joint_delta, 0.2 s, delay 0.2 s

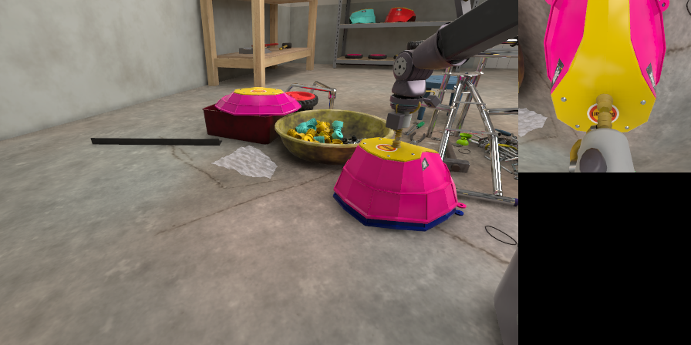R joints 46 62 102 119 1 -62 70, 478 -446 168, 1 1 -100, -89 45 0, 0. Torso joints 192. Camera 462 312 443, 43 -78 -45, -88 -47 -2

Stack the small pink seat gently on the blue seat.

R500499500500500501500540
